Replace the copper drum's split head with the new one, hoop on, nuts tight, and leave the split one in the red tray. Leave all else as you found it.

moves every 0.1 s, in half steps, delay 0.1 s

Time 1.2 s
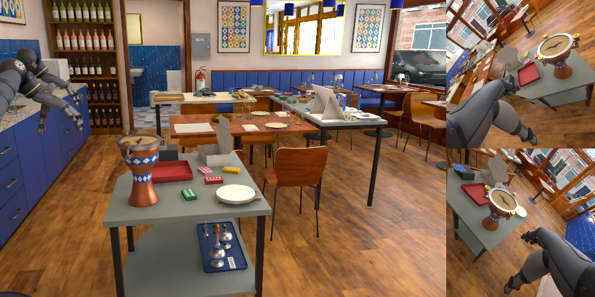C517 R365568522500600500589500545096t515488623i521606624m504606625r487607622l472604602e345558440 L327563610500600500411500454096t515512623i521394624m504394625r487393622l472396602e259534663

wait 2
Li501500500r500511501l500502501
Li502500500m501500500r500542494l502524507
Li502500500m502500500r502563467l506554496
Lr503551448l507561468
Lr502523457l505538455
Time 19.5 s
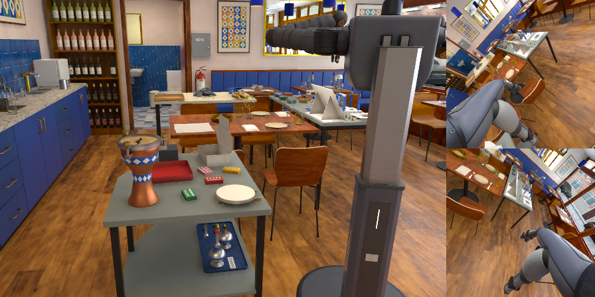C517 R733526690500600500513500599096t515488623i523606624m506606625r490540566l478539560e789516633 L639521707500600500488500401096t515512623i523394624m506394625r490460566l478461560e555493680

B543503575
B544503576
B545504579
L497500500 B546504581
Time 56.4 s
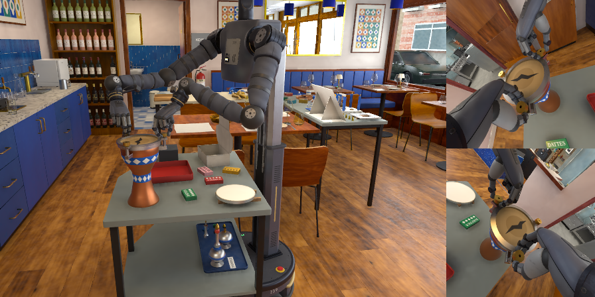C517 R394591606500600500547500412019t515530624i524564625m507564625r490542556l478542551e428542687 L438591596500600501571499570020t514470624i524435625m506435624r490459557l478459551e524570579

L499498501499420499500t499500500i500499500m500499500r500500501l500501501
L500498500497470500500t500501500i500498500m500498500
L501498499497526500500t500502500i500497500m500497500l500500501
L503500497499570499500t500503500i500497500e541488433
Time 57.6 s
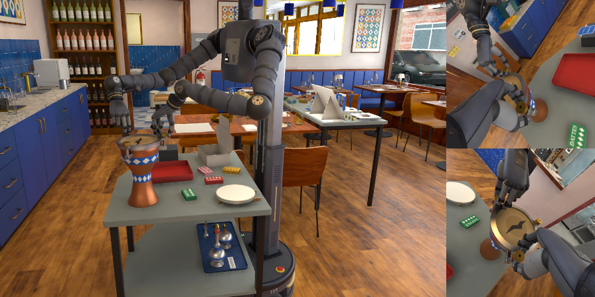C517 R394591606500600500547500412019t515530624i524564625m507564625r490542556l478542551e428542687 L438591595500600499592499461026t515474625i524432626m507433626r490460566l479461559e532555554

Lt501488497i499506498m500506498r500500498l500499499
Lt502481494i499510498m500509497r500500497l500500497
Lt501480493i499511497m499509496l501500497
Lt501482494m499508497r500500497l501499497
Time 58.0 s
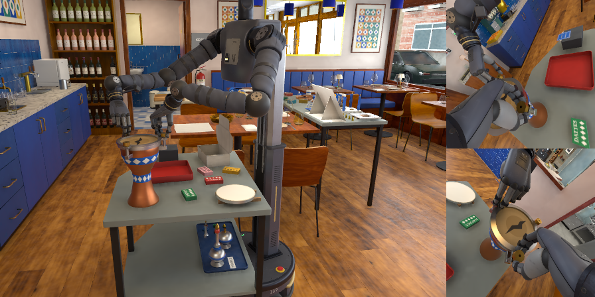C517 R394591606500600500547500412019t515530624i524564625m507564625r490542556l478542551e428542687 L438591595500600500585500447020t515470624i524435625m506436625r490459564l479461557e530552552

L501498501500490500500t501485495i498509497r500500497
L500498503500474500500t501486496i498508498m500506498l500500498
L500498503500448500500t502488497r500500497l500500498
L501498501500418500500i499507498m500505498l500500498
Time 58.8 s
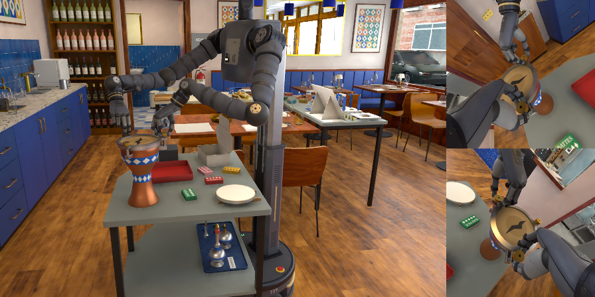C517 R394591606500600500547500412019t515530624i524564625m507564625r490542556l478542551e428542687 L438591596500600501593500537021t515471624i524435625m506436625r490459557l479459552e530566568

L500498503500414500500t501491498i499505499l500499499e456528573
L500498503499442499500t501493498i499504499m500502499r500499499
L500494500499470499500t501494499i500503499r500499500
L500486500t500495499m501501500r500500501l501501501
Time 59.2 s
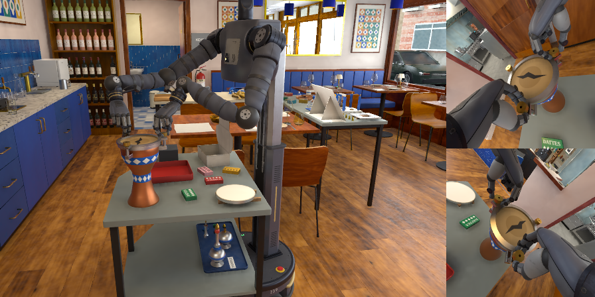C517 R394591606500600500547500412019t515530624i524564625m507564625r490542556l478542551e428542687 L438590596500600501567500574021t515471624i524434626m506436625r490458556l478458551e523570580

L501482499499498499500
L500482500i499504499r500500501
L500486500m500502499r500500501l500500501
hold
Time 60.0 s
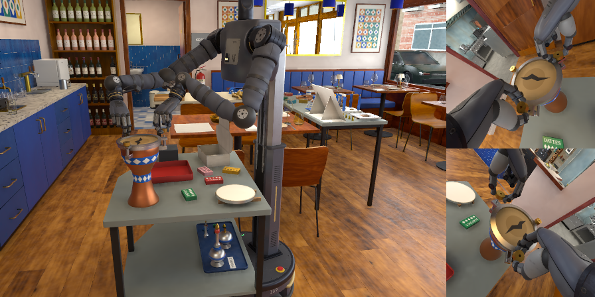C517 R394591606500600500547500412019t515530624i524564625m507564625r490542556l478542551e428542687 L438587596500600500566500575022t515471624i524434625m507435625r490458558l478459553e521569580

L517498477t501492498i499505499r500500499l500500499
L532510460t501489497i499506498m499505498r500499498
L545530448t502488497i499507498
L549554447500498500500i499507498l500499499
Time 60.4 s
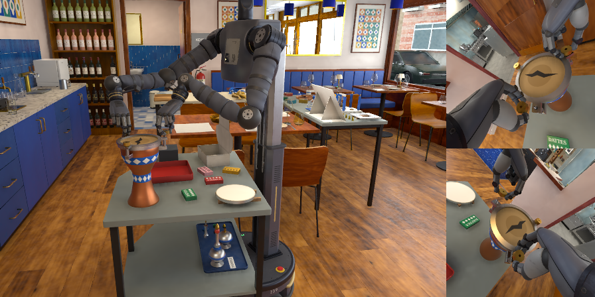C517 R394591606500600500547500412019t515530624i524564625m507564625r490542556l478542551e428542687 L444590588500600500566500575021t515471624i524435625m506436625r490457557l478459552e530569575

L547574457t502486496i499508498m500505498
L541590468e574500484
L534596475r500500499
L529600482t501487497
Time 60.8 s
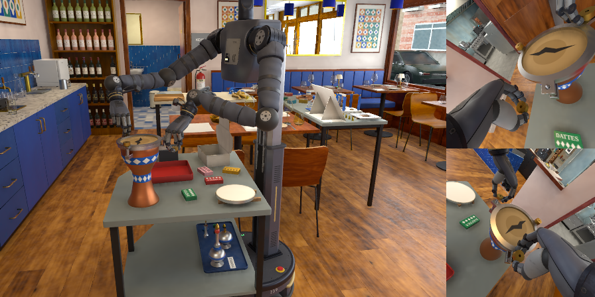C517 R394591606500600500547500412019t515530624i524564625m507564625r490542556l478542551e428542687 L452605581500600500565500576020t515470624i524435625m506436624r490457557l478458551e542570572

L526600487
L527600489
L532600487t501489497i498506498m500504499e531502507
L537598488t501491497m500503499e528502507
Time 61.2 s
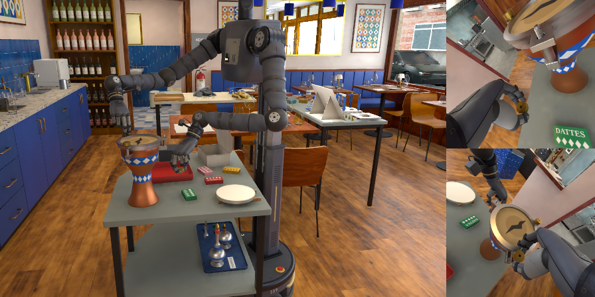C517 R394591606500600500547500412019t515530624i524564625m507564625r490542556l478542551e428542687 L459630577500600500565500576020t515470624i524435625m506436625r490457556l478458551e553571574

L540596488t500492498i499505499e526504511
L540594491500498500500i499506499e519506515
L539592492t501490498i499507499m500504499e513506518
L529580493i499507498e503508519
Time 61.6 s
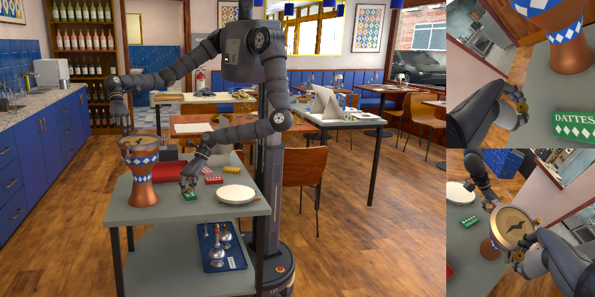C517 R394591606500600500547500412019t515530624i524564625m507564625r490542556l478542551e428542687 L467650575501600500565499576021t515471624i524435626m506436625r490457556l478458551e557572577

L517564495t501491498i499506498m500503499e496508517
L506544497t501493498i499505498m500502499e491508514
L500530500t501494499i499503499m500501500e491506511
L499516499t500497500i500502500e494502505
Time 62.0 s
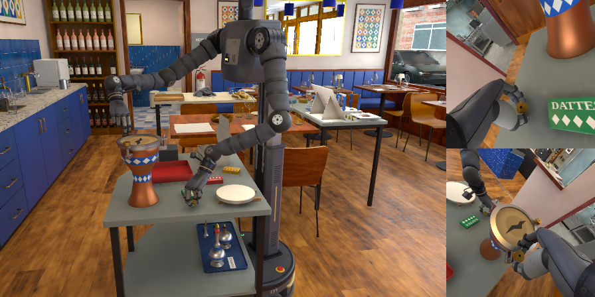C517 R394591606500600500547500412019t515530624i524564625m507564625r490542556l478542551e428542687 L470661574501600500565500576021t515471624i523435625m506436625r490457556l478458551e555574580

Lt500501500i500500501m500499500
Lt501501500i500499500m500499500
Lt501503500i500497500m500497500
Lt501504500i500495500m500496500
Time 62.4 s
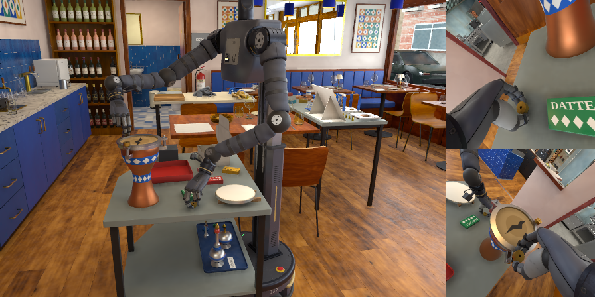C517 R394591606500600500547500412019t515530624i524564625m507564625r490542556l478542551e428542687 L469662574500600500565500576024t514473624i524433626m506434625r490457556l478458551e555574580

Rt503518494m499492497 Lt501510500i500490500m500491500r500502502l500501501
Lt501512500i500489500r500503504l501502505
Lt501511500i500490500r500502506l500501503
Lt501508500i500493500l501501505
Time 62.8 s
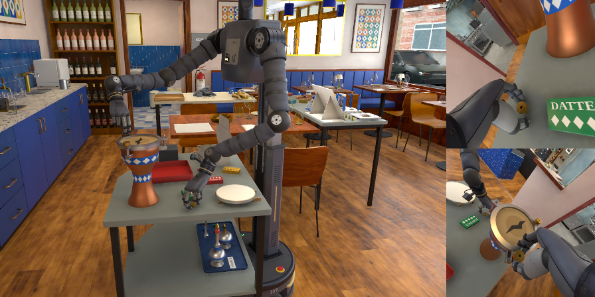C517 R394591606500600500547500412019t516530624i524564625m506563625r490542556l478542551e428542687 L469662574500600500565500576043t515483624i524424625m506426625r490460560l478460555e555574580

L501498499l501501504
L501484499t500502500m501499500r500500502
Rt501513496i499492498m500495498 L500468500t499495500i500503500m500502500r500500504l500501502
Rt500504499i500498499m500499499 L500456500500502500500i500504500
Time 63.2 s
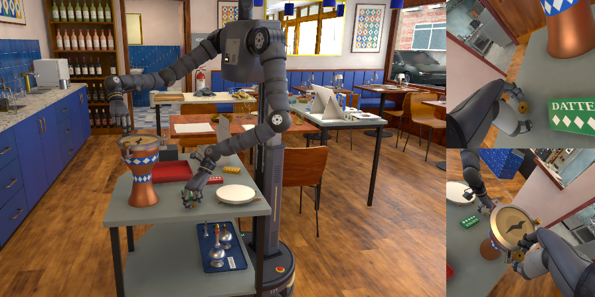C517 R394591606500600500547500412019t516530624i524565625m506563625r490542556l478542551e428542687 L469658574500600500565500576048t515486624i524420625m506425625r490460564l479461559e556573579

Rt500499500i500501500m500501500 L500450500500506500500t500494500i500505500l500500501
Rt500498500i500502500m500502500 L493444501500516500500t500496500i500505500m500501500
R500500500500506500500t500497500i500503500m500503500 L486438502500528500500t500496500i500502500m500503500e509472451
R500500500500526500500t500497500i500504500m500504500 L476432500500534500500t501485497i499507499m500508498r500500498l500499498e501466442
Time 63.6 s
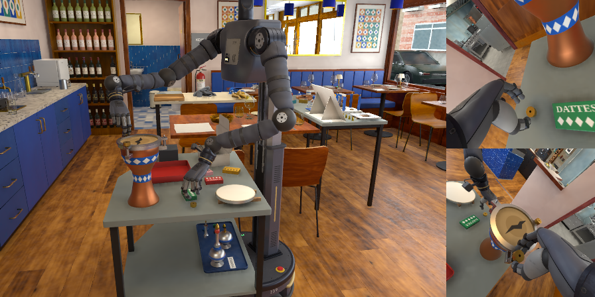C517 R394591606500600500546500411024t516527624i524567625m506566625r490542556l478542551e428542687 L468647574500600500573500568037t515479624i524426625m506428625r490460566l479461560e560569572

R501500501500552500500 L467428500500536500500t500496499i500503499m500502499r500500499l501500500e491464443
R503500503500578500500t499498500m500502500r500498503l501498502e524552556 L463430498500536500500t500503500i500501500m500497500r500500501
R503500503500594500500m500502500r500498506l501498506 L462432497500536500500r500500501l500500501
R503500500499600499500t499498500i499500500r500498506l500499504 L464432493500534500500m500497501
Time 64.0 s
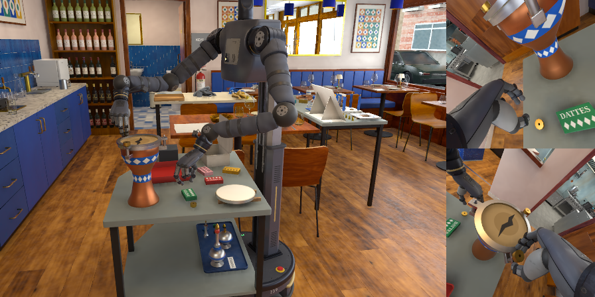C517 R394591606500600501495501400030t516525624i524570625m506569625r490540559l479540553e432551697 L460632574500600499589500546034t515477624i523428625m506428625r490460566l479461559e557561560

R501500499499602499500r500500503l500499503e542546510 L465434488501534499500
R502500496500606500500r500500502l500500502 L465434486503534500500
R502500496501610501500r500500502 L464430481501536501500
R501500499501612501500l500500502 L467430479500538500500
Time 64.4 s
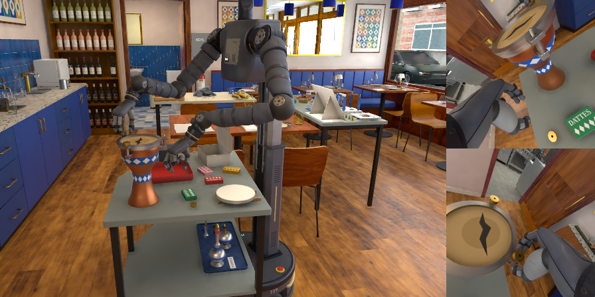C517 R394591606500600500427500432032t515523624i523570625m506570625r490540563l478539557e442560695 L453617571500600500598500522036t515479624i523428625m506427625r490460566l478461559e552552550

R501500499500612500500m501500500r500500502 L467430479500538500500
R501500499500598500500r500500502l500500502e530494424 L467432479500536500500
R501502499503576500500l501500501e500478446 L466434477501536499500
R500500500503546500500l501500501e486476470 L464436479501538499500
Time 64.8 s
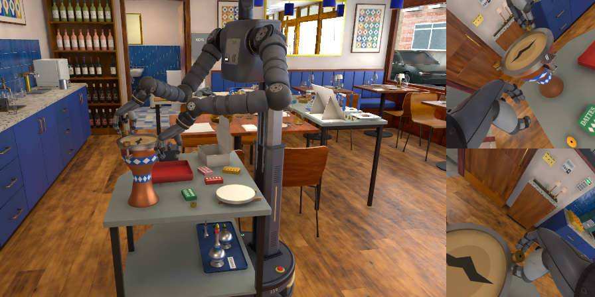C517 R395591606500600499400500496032t515523624i523570625m507570625r490540566l478539559e448560681 L446602566500600500600500494036t515479624i523428625m506427625r490460566l478461559e546541542

R499500501503520500500 L461440481500538500500
L457442485500538500500
L454448491501538499500
L446452495500538500500
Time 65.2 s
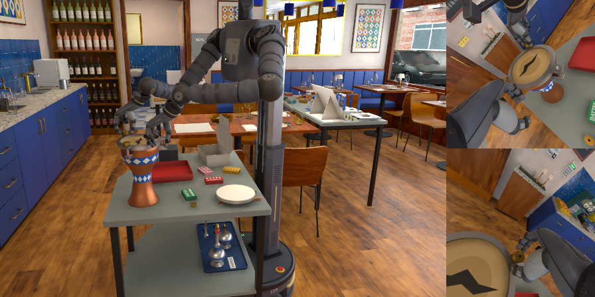C517 R394591606500600500400500505032t515523624i523570625m507570625r490540566l479539559e447558680 L436590563500600500594500467036t515479624i523428625m506427625r490460566l478461559e536534539

L439460496500536500500
L431468498500536500500
L423476502500538500500
L423488505500536500500
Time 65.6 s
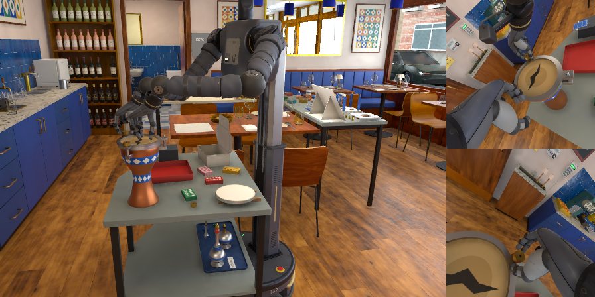C517 R394591606500600501400500504032t515523624i523570625m507570625r490540566l479539559e447558679 L422583562500600500582500442036t515479624i523428625m506427625r490460566l478461559e518533543

L428498504500534500500
L443504503499526501500
L460506501499518501500
L477506499499510501500
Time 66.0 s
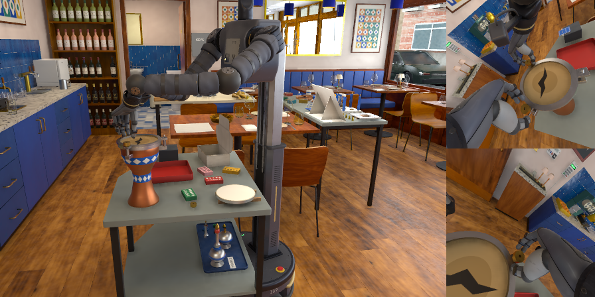C517 R394591606500600500400500504032t515523624i523570625m507570625r490540566l479539559e447558679 L410583563500600500569500428036t515479624i523428625m506427625r490460566l478461559e504531550

L489502497
L496502498500502500500
hold
hold
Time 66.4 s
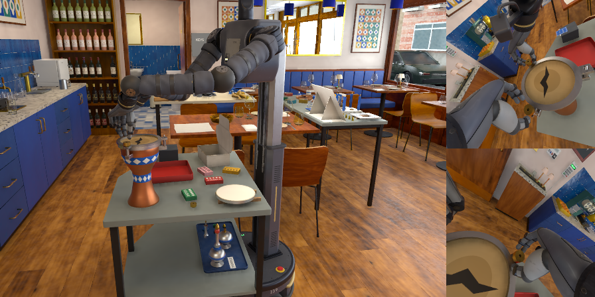C517 R394591606500600500400500504032t515523624i523570625m507570625r490540566l479539559e447558679 L407583563500600500566500425036t515479624i523428625m506427625r490460566l478461559e498530553

hold
L501510501
R499500501 L501520501
L500528503
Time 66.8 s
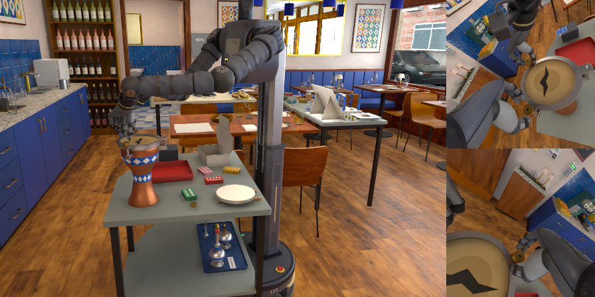C517 R394591606500600500400500504032t515523624i523570625m507570625r490540566l479539559e447558679 L407585563500600500566500425036t515479624i523428625m506427625r490460566l478461559e498530554

Rt500503500i500496500m500497500 L499528501t500497500i500504500m500504500
Ri500495500m500496500 L500526500t500491500m500505500
Rt500503501i500495500 L500520500t500496500i500505500m500505500
Rt500503501i500496500m500496501 L501512501t500497500i500505500m500505500
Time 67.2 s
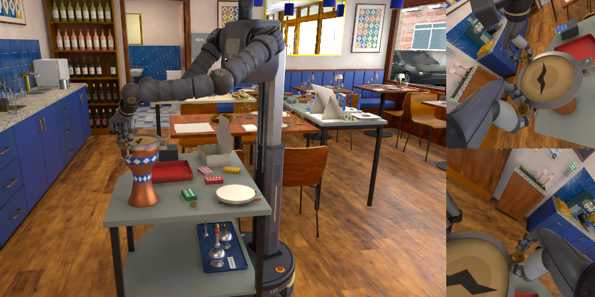C517 R394591606500600500400500504026t515526624i523566625m507567625r490540566l479539559e447558680 L407591563500600500566500425026t515473624i523432625m506432625r490460566l478461559e498533556

Rt500504500m500496500 Lt500502500i500505500m500505500
Rt500508498i500496499m500497499 Lt501489498i500504499m500505498r500500499l500500499
R500500500499496499500t502525491i498488496m499491495r500501498l500500498 L500500500500496500500t503471489i498512495m500512494r500500497l501500498
R500500500499472499500t504536484i497482493m499485492r500500497 L500500500500472500500t505456478i497520491m499519489l501500497
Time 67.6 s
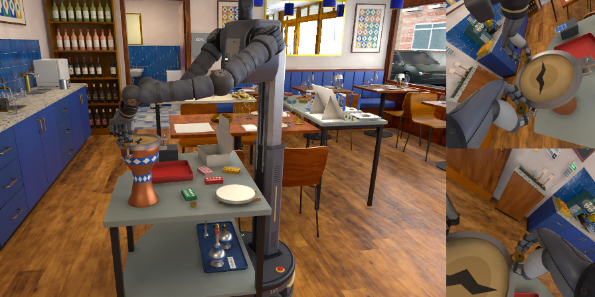C517 R394592606500600500400500503021t515528624i524564625m506564624r490540565l479539559e447558680 L407592563500600500567500426020t515471624i523436625m506436624r490460565l479461559e498533556

R500498500500446500500t504531487i498484494m499488494r500500497l501500497 L500498500500446500500t505460480i497519492m499518491r500500497e547508468
R501498501500430500500t503527490i498484495m500489496r500500497 L501498501500430500500t504462482i498520493r500500497l501500498
R500498503499422501500t503525491r500500497l501501498 L500498503500422500500t504465484i498519493m500517493r500500497l500500498e547526484
R499498501499418501500t502523492i498486496m500490497r500500497l500500498 L498498504501418501500t503470487i498516494m500514494r500500497l500500498e538548506
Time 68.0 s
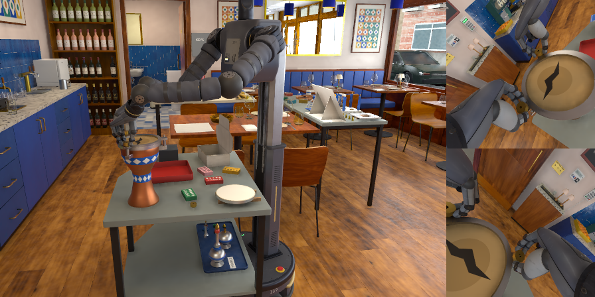C517 R394591606500600500410500457019t515530624i523564626m506564624r490540562l479539556e442560691 L408592563501600500594499465018t516469623i525437624m505437624r490460561l479460555e508537550

R499498501500414500500t502519493i499488496m499492497r500500497l500500498 L500498503501414501500t502474490i497512496m500512495r500500497l500500498e525548518
R500498500499414499500t501516495i499490497m499494498l500500498 L500498503500412500500t501479493i497509498m501509497l500499498
R499500501499410499500t501512497i499492498m500496499r500501497l500501498 L499498501500408500500t501484495i498507498m501507497r500499498l500499498
R499500501499406499500t501512497l500501498 L499498501500404500500t501487496i499506498m501506498l500499498
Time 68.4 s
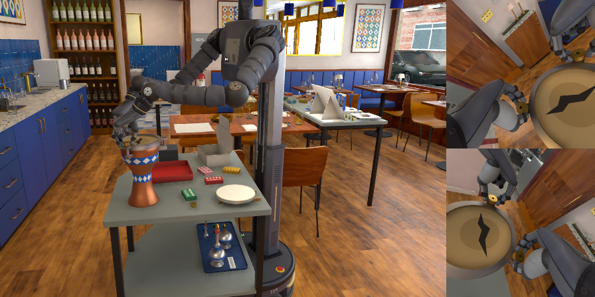C517 R394591606500600500454500411020t515529624i524564626m506564625r490540559l479540553e435554701 L408592564500600500596500528019t515470624i524436625m506436625r491460558l479460553e510545555

R499500501500404500500t501512497l500501498 L499500501500402500500t501489497i499506498m500505498r499499498
R499500501501404499500t501511497r500501499e465448470 L499498501500402500500t501487496m500507497r499499499l500499499
R499500501501406499500t501508498i499494498m500497499 L500498503499404499500t501490498i499505499m500505498
R499500501499416499500t500502500i500498500m500499500l500500501 L501500501500414497500t500497500i500501500m500502500r500500501
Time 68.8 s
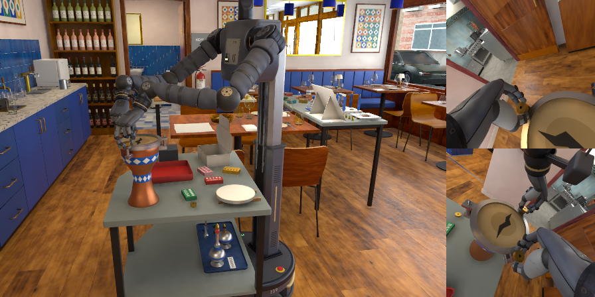C517 R394591606499600500522501402021t516528624i524564626m506564625r490542557l478541551e427544695 L407592564499600500555500584020t515471624i524436625m506436625r490459557l478459551e501550567

R500498500499438499500t499499500i500501500m500501500r500499501 L501498501500438497500t500501500i500499500m500499500r501501501l500501501
R501500501501492499500t499498500i500502500m500503500 L501500501500492497500t500502500i500498500m500498500e491494502
R501502501501544499500t499497500i500503500m500504500 L501500501499544499500t500503500i500497500m500497500
R503502503501576499500t500496500i500504500m500504500 L504500502499576499500t500503500i500497500m500497500
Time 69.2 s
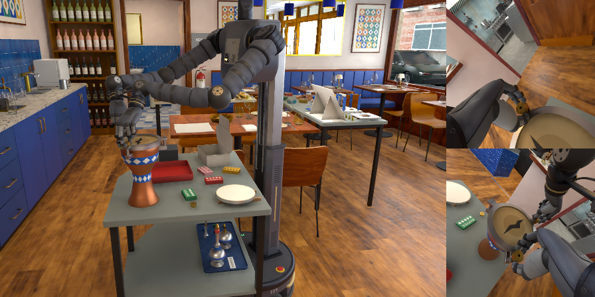C517 R393591606500600500532500405026t515526624i525567626m506567625r490541558l478541552e427543693 L407591564500600500546500589025t515473624i524434625m506433625r491459558l478460552e498549569

R504500502500592500500t500497500m500503500e521546559 L504500502501592499500
R503500500500598500500i499503500 L501500499501598499500i500498500r500500502l501500501
R501500499500598500500r500500502l501499502 L502500496500598500500t501501500r500501503
R500500497500596500500i500500499r500499503l501499504 L500500497500596500500r499499504l501501505
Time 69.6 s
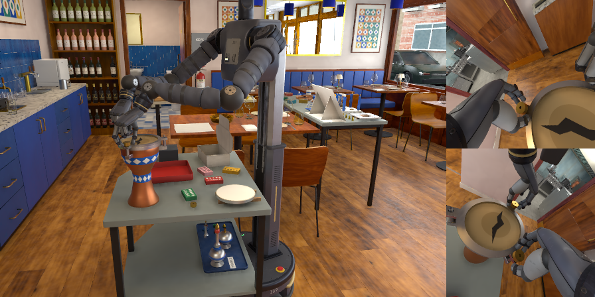C517 R394591606500600500464500407032t515523624i524571626m506569625r490541558l478541553e432551702 L408591564501600499592500539030t515475624i524431625m506430625r491460559l479460553e509547557

R501500499500594500500r500500505 L500500497501594501500i499499500r499500504
R501500499500592500500i500499500r500500504l500500503 L500500497503590500500r500501503e497458470
R501500499500588500500r500501503 L499500499501586499500r500501503l500500502
R501500499503584500500r500500502l500500502 L497498497500584500500l500500502
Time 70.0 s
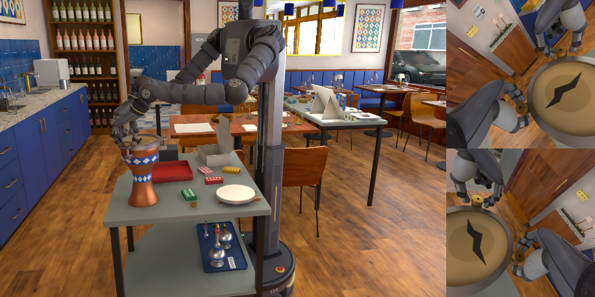C517 R394591606500600499414500449031t515523624i524570626m506569625r490540563l478540557e439558695 L408592563501600499596499473030t515476624i523430625m506430625r490461564l479461558e509539551

R500500500503582500500t500505500i500494500m500495500r500500503l500499503 L497500500501582501500t500496500i500505500m500505500r500499502l500500502
R500502500501576499500 L500498500501576501500
R500502500501550499500t500505500 L501498501501550501500
R501500501503496500500t500506499i499496499m500498499l501500500 L499498501500496500500t500494499i500503499m500503499
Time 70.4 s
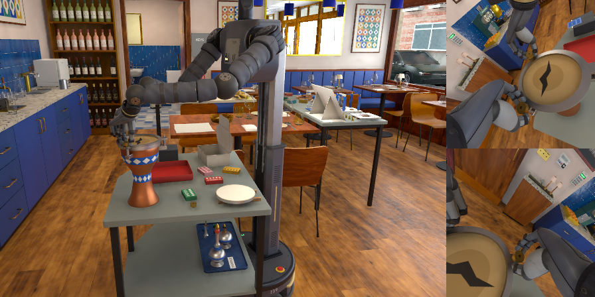C517 R394591606500600499400500498024t515527625i524565626m506565625r490540566l478539560e445558682 L407591563500600500571501430024t515473624i523435625m506435625r490460566l479461559e500536556

R501500501501450501500t502515495i499493497m500494497r500500497l501500497 L500500500499450499500t501481494i499508497m500508496r500500497l500500498
R500500503500424500500t502521493i498490496m500491496 L503500503500426500500t503471489i498514495m500513494e553532481
R500500503500416500500t501517495i499492498m500493498 L501498504500416500500t503475491i498513496m500511495r500500497l501500497e548538494
R500500503500412500500t500519494i499490497m499492497r500500497l501500497 L500498503500412500500t503477492r500500497
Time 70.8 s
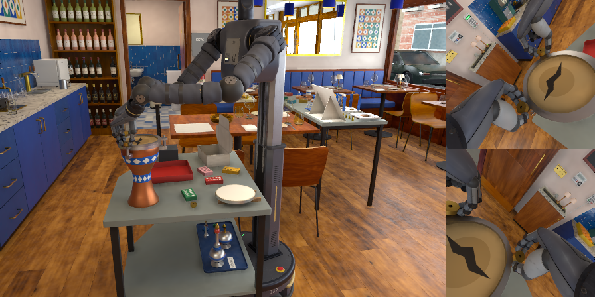C517 R394591606500600500412500453020t516529624i524564625m506564624r491540563l479539557e440558693 L408592563501600500595499470019t515470623i524436625m506436624r490460563l479461557e509541553

R499500501500412500500m499491497 L500498503500412503500t503478493i498512497m500511496l501499498
R499500501499412499500t500518494i498491497m500492497r500500497 L500498503499412501500t503481494i498510497m500509497r500500497l500500498
R499500501499408499500t500516495i498493498m500493498r499500497l500500498 L498498504500410500500t503484496i499508498m500507498r500500497l500500498
R497500503500404500500t500514496m500494498l500500498 L498500504500404500500t502490497i499506498m500506498l500500498
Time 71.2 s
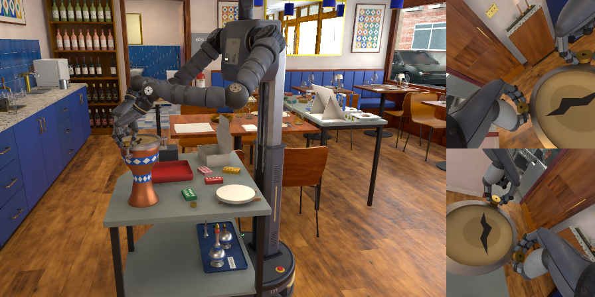C517 R394591606500600500451500413019t516529624i524563625m506564624r491540561l480539555e435555700 L408592563500600500596500526019t515470624i524435625m506436625r491460560l479460555e511545555

R497500503500402500500t499513496i499494498r500501497l500501498 L498500504500402500500t502492498i499505499m500504499r499499497l500499498
R496500501499400499500t499512497i499494499m500495498r500501498e468448459 L497500503499402499500t502494498i499504499l500499498
R497498500499408499500t499506498i499497499m500497499r500500499 L497500503499408499500t501497499i500502499m500502499r500500499l500500499
R497498500499420499500t500501500i500499500m500499500r500499501l500499501 L498500504499420499500t500499500i500501500m500501500r501501501l500501501
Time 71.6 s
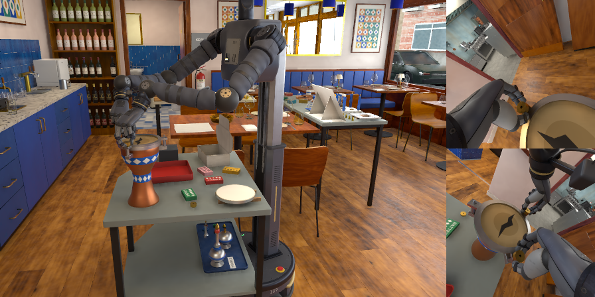C517 R394591606499600500528500404020t516529624i524564625m506564625r490541558l479540552e426543694 L407591563499600501549500587021t515471624i524435625m506436625r490459557l479459552e500550569

R499498499499458499500t500499500i500501500m500501500 L500500503t500501500i500499500m500498500
R500500500500514500500t500497500i500502500m500503500 L500500503499514499500t500502500i500497500m500497500
R501500501501558499500t500497500i500503500m500504500 L501500501499560499500t500503500i500496500m500497500r500500501e540502455
R503500503500582500500e514544560 L503498500499582499500i500497500m500498500
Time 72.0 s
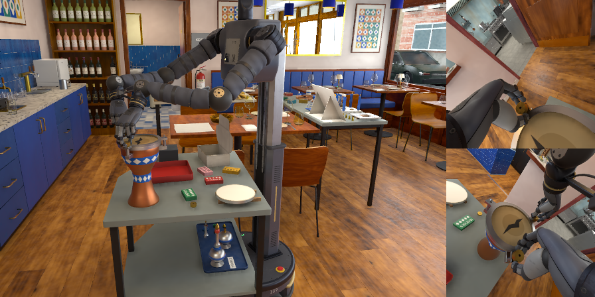C517 R394591606500600500526500404026t516526624i524567625m506567625r490540559l479539553e426543695 L407592564500600500551500586027t515473624i524432625m506432625r491460559l478460553e500550569

R503500500500590500500t500499500 L503498500500590500500t500502500i500499500l501500501
R503500500499594499500 L501500499500594500500m500499500r499500503l500500503
R501500499500594500500 L501502499500596500500l500500503
R500500497500592500500 L500500497500594500500t501501500m500499500l500500503
